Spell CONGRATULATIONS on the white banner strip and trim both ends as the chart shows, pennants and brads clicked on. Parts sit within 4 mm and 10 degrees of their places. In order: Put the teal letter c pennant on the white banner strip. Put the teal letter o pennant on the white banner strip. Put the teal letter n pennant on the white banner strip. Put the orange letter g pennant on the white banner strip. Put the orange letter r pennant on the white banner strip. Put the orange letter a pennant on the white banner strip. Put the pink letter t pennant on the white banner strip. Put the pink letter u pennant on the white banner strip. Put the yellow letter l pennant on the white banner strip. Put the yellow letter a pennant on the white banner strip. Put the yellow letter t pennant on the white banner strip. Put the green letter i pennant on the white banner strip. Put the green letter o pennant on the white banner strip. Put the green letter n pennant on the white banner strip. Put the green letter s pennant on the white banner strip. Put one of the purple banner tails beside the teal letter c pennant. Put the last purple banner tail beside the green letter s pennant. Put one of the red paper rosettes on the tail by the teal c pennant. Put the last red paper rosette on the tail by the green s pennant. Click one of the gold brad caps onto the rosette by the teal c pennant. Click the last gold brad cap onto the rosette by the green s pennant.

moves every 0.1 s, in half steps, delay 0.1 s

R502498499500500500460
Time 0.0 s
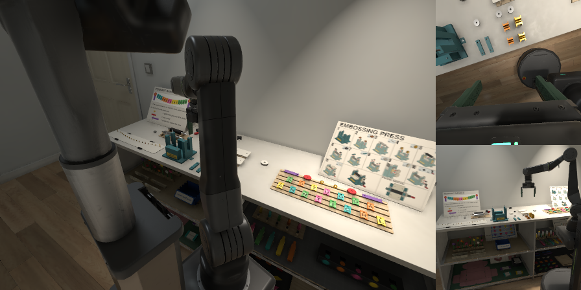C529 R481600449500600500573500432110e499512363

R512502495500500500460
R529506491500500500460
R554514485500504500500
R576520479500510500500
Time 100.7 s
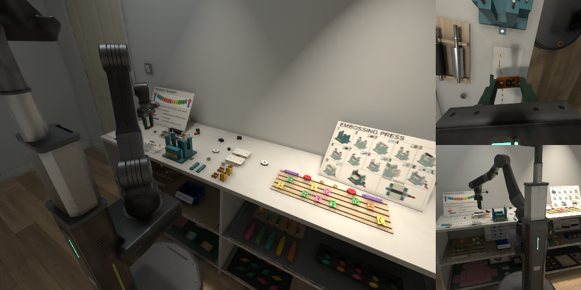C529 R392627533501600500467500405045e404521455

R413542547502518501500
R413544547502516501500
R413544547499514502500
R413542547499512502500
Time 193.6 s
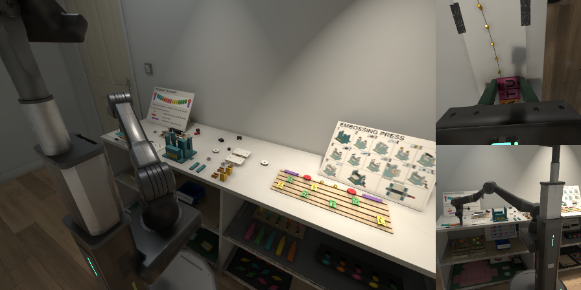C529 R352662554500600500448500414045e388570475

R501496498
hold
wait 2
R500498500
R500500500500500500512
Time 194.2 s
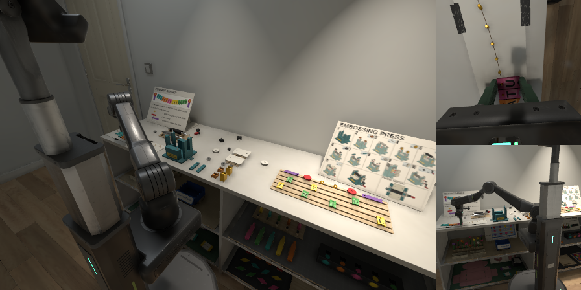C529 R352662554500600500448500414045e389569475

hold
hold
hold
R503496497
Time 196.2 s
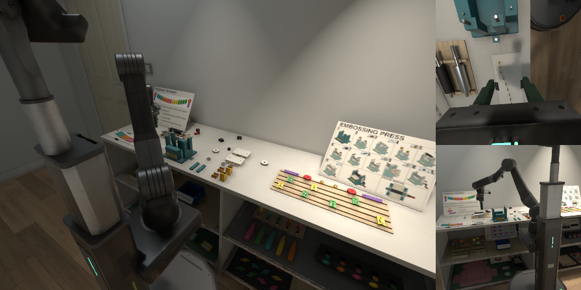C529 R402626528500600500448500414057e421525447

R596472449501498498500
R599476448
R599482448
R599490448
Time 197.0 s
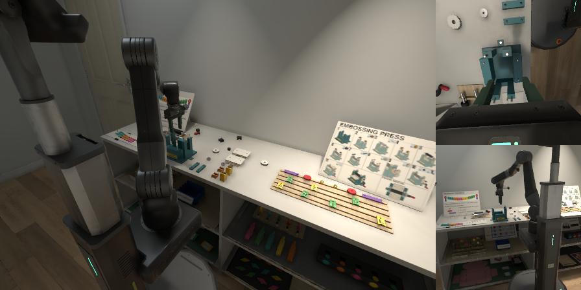C529 R444619506500600501449500414057e440514425

R599506448
R599508448
R601510448
R601512448501498498500
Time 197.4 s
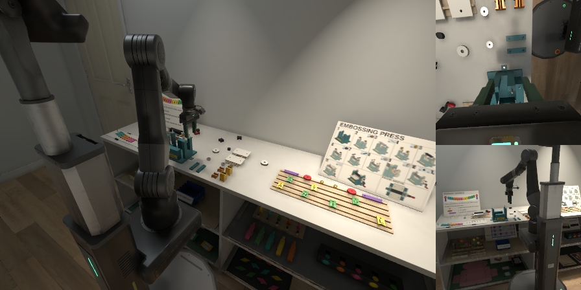C529 R466620495499600500450500413057e446512419

R598516450
R598518450
R598518450
R599520448
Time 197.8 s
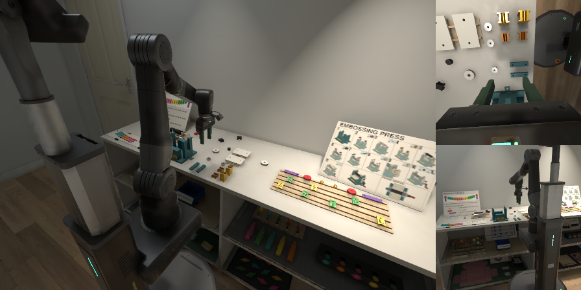C529 R488623483500600501451500413057e451512417

R598520450
R600520450
R600520450499498498500
R598520450
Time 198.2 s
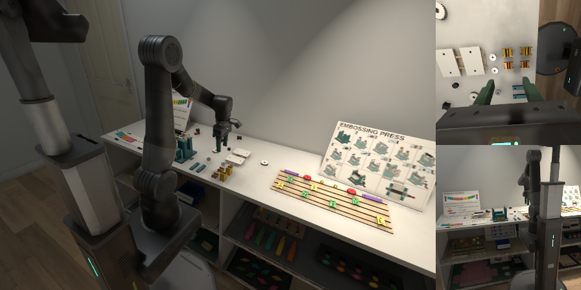C529 R509628472499600501451500413057e458513419

R598520450
R600520450
R600520450
R598520450
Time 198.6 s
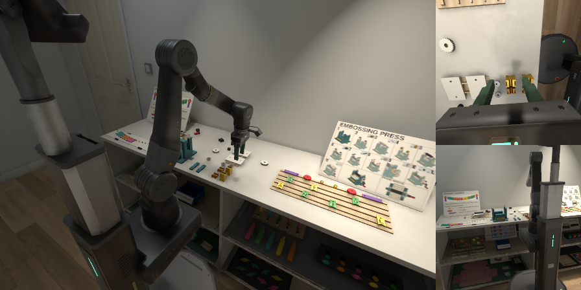C529 R530632461500600500452500413057e470515422

R598520450501498498500
R600520450
R600520450
R598520450
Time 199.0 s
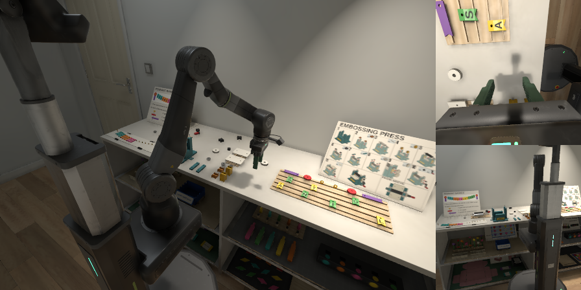C529 R552637450500600501452501412057e484520423

R596520449
R596520449
R596520449
R596520449
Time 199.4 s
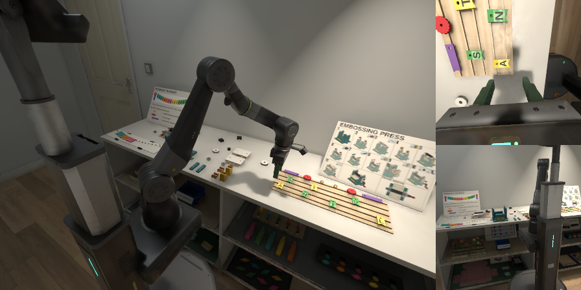C529 R574641439500600501452501412057e500528422

R596520449
R595518449
R595518449
R595518449
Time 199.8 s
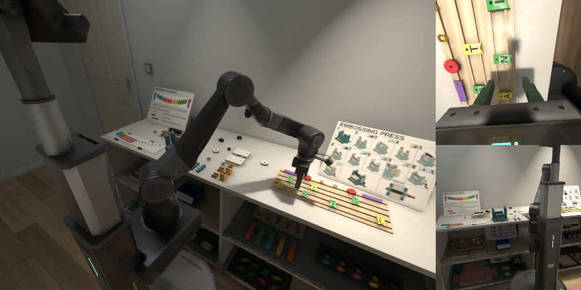C529 R595646428500600501452500412057e516539419

R592518450
R583516454
R563512465
R544508477
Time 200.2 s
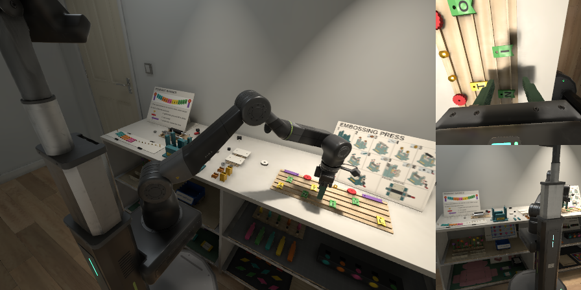C529 R616650417500600501452500412057e530554415

R520502489
R505500495
hold
hold
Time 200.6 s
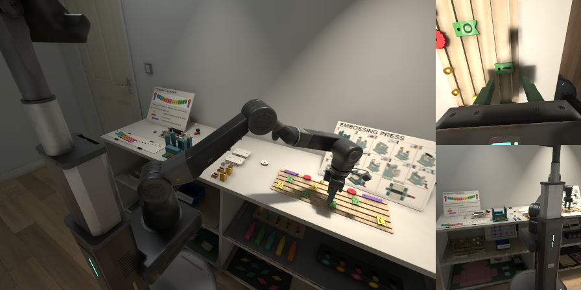C529 R622652414500600501452501412057e535560413

hold
hold
R496496501
R493496502
hold
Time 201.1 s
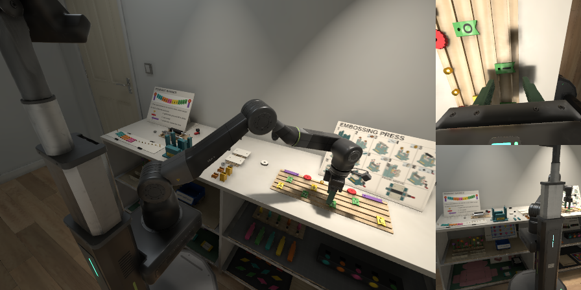C529 R622651414500600500452501412057e535560414

hold
hold
B500497500
B500486500
B500472500
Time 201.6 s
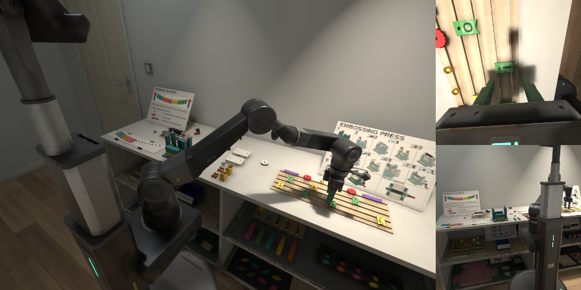C529 R621651414500600500452501412057e535559413

B501459501
B501449501
B501443501
B501441501
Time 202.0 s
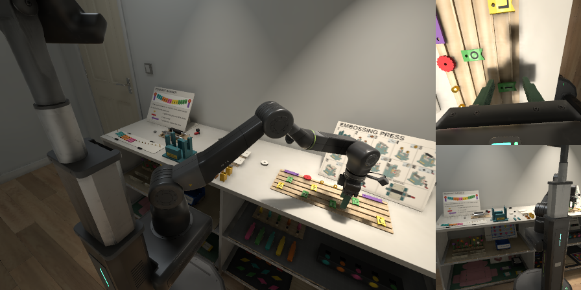C529 R636651407500600500452501412057e549559405

B501444501
B500450500
R496496501 B500460500
B501473500
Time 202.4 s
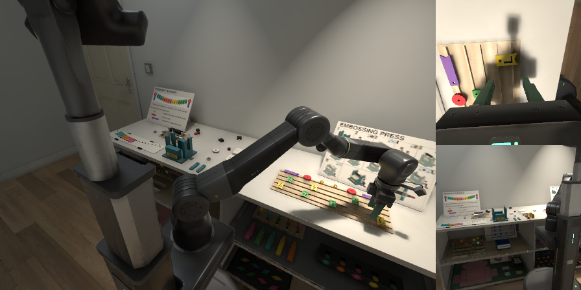C529 R657652395500600501453501412057e570559393

B501488500
hold
hold
hold
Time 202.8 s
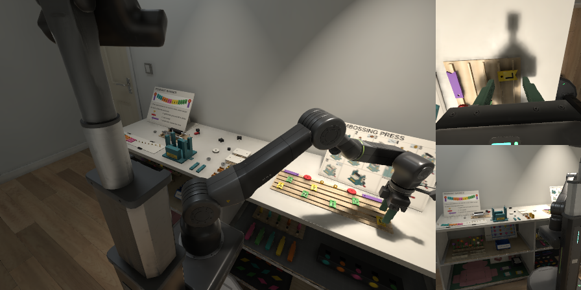C529 R663651391500600500453501412057e576559390

hold
hold
hold
R500514500
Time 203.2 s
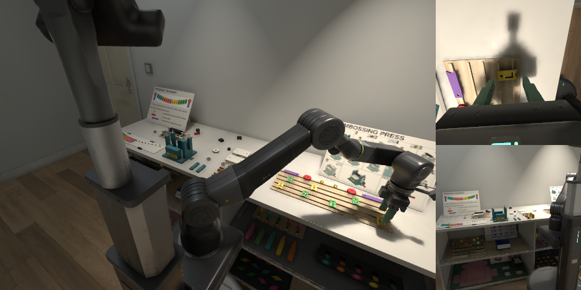C529 R663652391500600500453501412057e576559390

R504528499500498500500
R504534499
R500528500
R496516499
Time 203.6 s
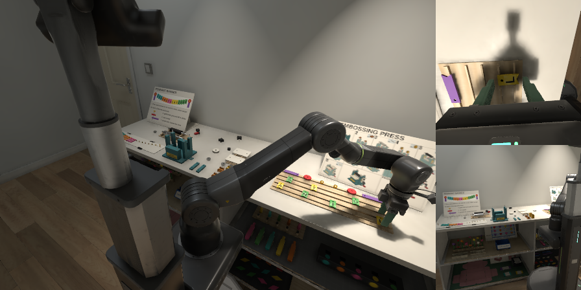C529 R664657391500600500453500411057e578563390

R498502499498500499500
hold
R498498499500500500460
R496498499500500500460
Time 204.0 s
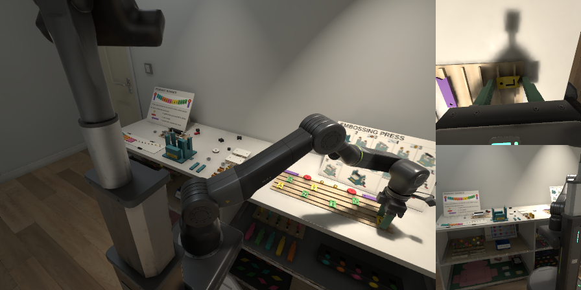C529 R664659391500600500453500411057e579564391

R496498499500500500460
hold
R498496499500500500460
R498496499500500500490
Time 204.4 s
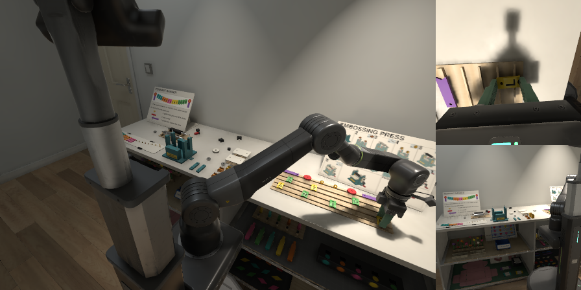C529 R664659391500600500453500411045e579564391

R498496499501500498490
R498484499501500498490
R498470499500500500500
R498462499
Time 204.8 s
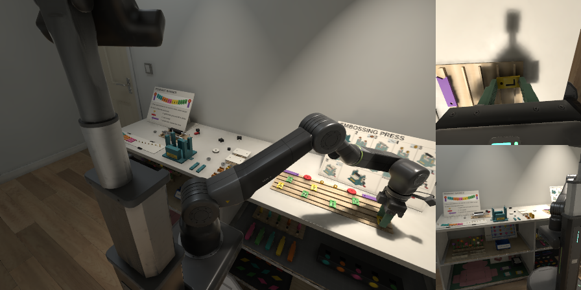C529 R664658391500600500453500411045e578563391

R498466499
R496480499
R496492499
hold
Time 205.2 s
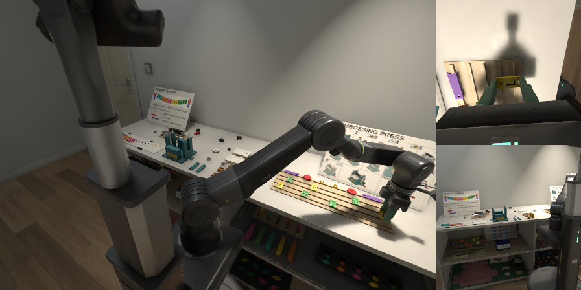C529 R664652391500600500453500411045e577561390

hold
B500501500
B500508500
B500521500
B500536500
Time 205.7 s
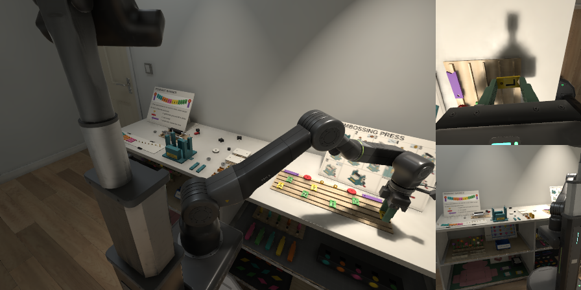C529 R664652391500600500453500411045e576560391

B499548500
B499555500
B500557501
B500555501
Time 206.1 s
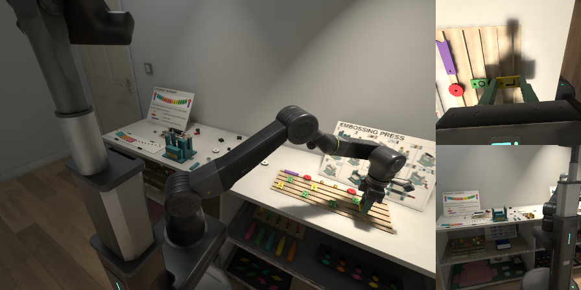C529 R646651401500600500454500411045e559560401

B500550500
B499540500
B499526500
B500511500
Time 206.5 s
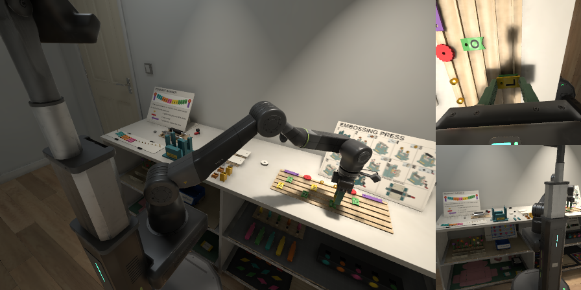C529 R627651413500600500454500411045e540561412

hold
hold
hold
hold
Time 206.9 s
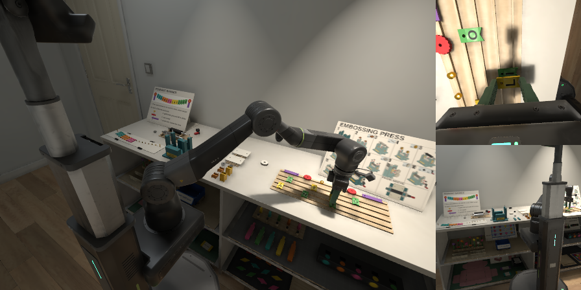C529 R625652414500600500454500411045e538561413

hold
hold
R482494512
R464492526
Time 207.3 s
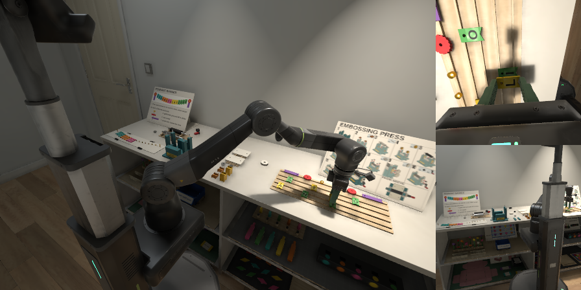C529 R625652414500600500454500411045e538560413

R441486542
R425484556
R414480564
R410482567
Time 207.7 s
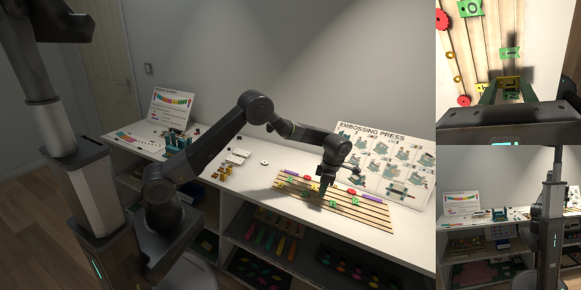C529 R614649423500600500454500411045e530551417

R410482567
R410482567
R410480567
R410480567
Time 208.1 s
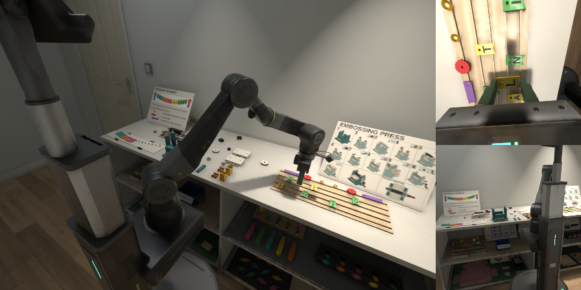C529 R595646437500600499454500411045e516539423

R410482567
R410482567502502501500
R410480567
R410480567
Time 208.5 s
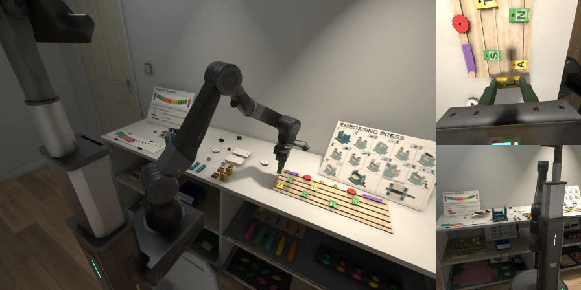C529 R575642452501600500453500412045e503530428

R411482567
R410484567
R410482567
R410482567
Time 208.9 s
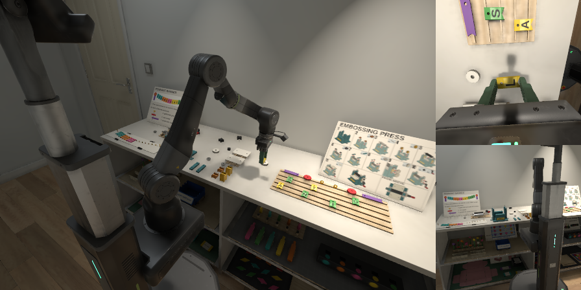C529 R556638467501600500453500412045e490525431

R410482567499502502500
R410482567
R411482567
R411482567
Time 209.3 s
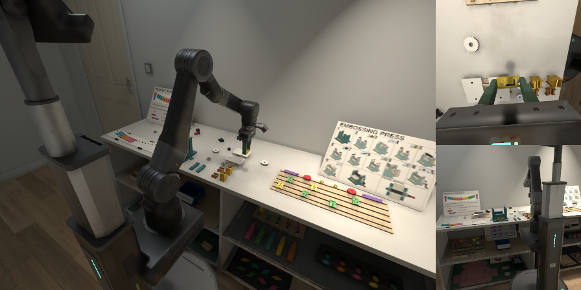C529 R536635482500600499452499412045e478522435

R410480565
R410482565
R412482565
R411482567502502501500
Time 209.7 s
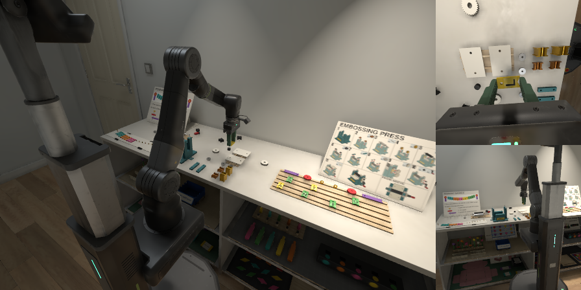C529 R517631497500600499452499412045e469520437

R411482567
R410482565
R410484565
R410484565
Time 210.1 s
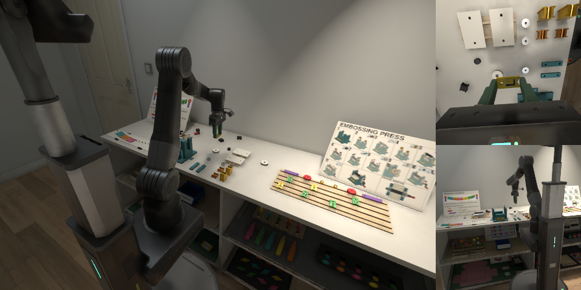C529 R497627512500600500451500413045e461521442

R411484563
R409482560
R407484560
R407484560
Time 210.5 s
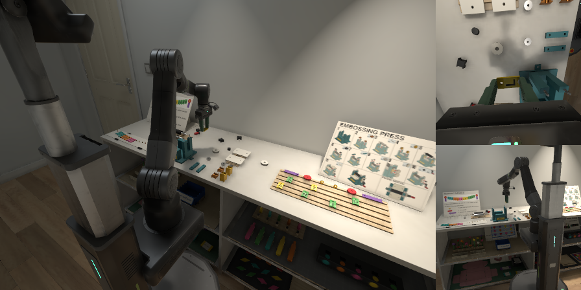C529 R477624527500600500451500413045e453523448

R408486558499502502500
R406486558
R403486553
R403486546502500501500
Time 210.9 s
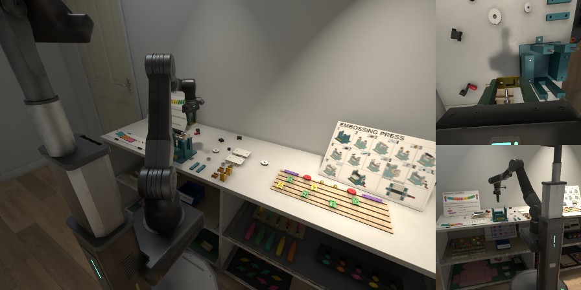C529 R457621540500600499450499413045e445528455

R410488536
R420490526
R438498516
R447508511
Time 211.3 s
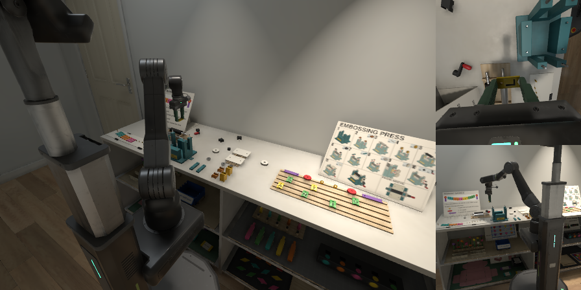C529 R437619549500600499450500413045e436533460

R436522508
R419536509
R407544506
R401546505
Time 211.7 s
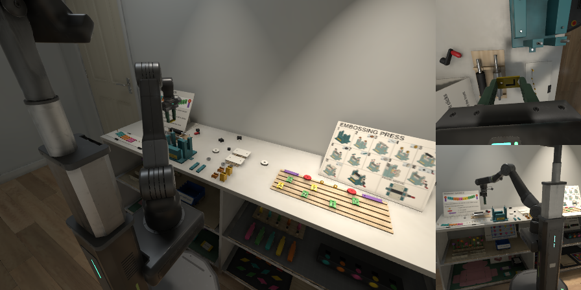C529 R422624552500600499450500413045e429537464

R399546500
R400546496
R401546492
R399546489
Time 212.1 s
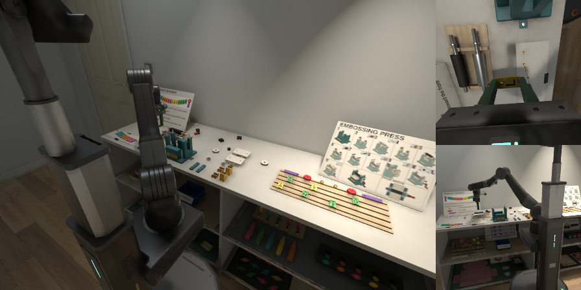C529 R400634552500600499450500413045e418543467

R399548489
R401546490
R404546489
R410542488
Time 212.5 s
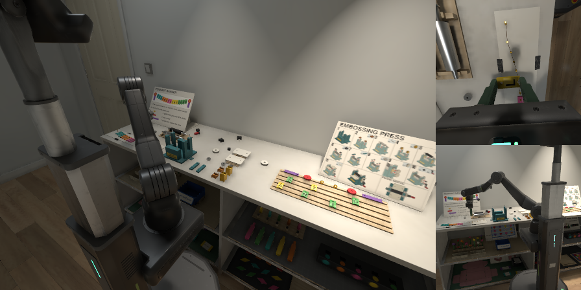C529 R378645551500600499450500413045e405552469

R430532491
R454520494
R478508496
hold
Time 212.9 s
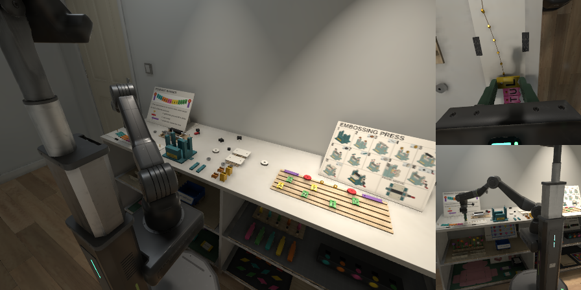C529 R362653549500600500450500413045e396560470

hold
R502498499
R502498499500502500500
hold
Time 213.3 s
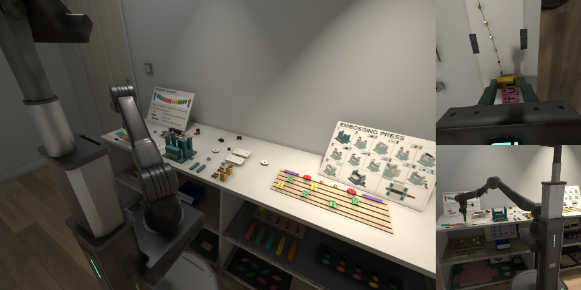C529 R361653549500600500450500413045e396560470

R496502501
R488508505
R486514507
R488520505
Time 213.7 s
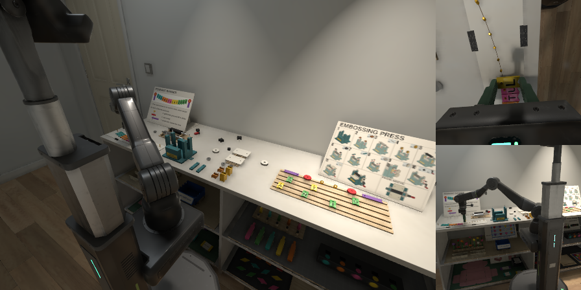C529 R359655550500600500449500414045e395562471

R493522504
R498518501
R501518498
R501520496
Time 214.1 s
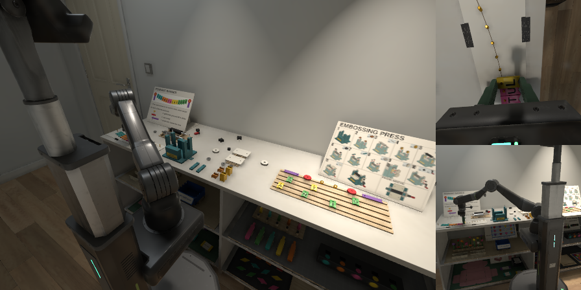C529 R358659551500600500449500414045e393566472

R501524498
R501522498
R501520498
R501506498
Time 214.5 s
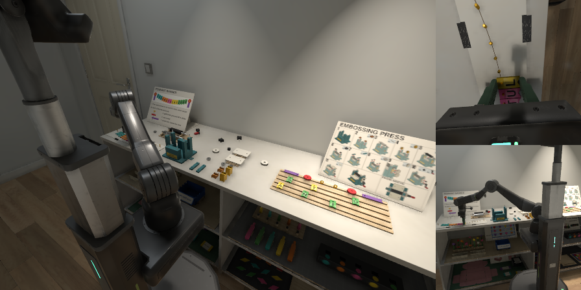C529 R358662551500600500449500414045e393567473

R502500499
R502496499
hold
hold
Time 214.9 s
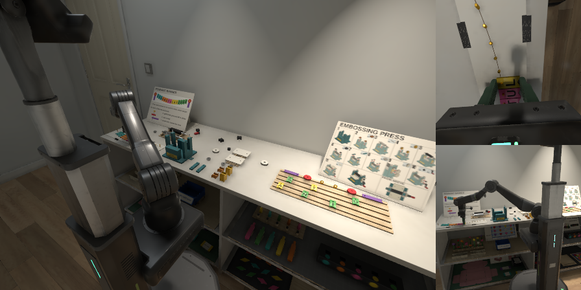C529 R358661551500600499449500414045e393567473

hold
hold
R501498498
R500500500502500501512
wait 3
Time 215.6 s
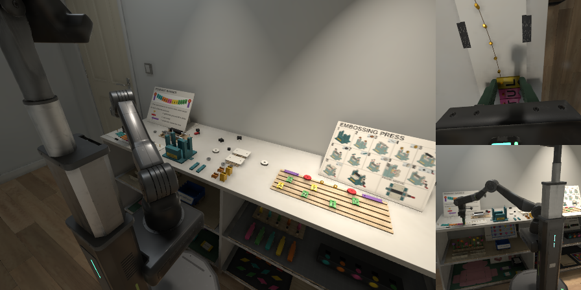C529 R358662551500600500449500414050e393567473

hold
hold
R501494496
R503480497
R505462497
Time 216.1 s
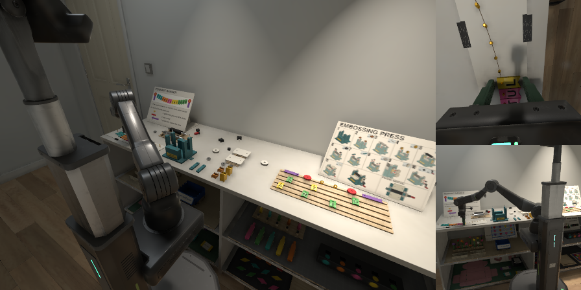C529 R358662551500600500449500414057e393566473

R515454492
R527456483
R548454474
R565450466
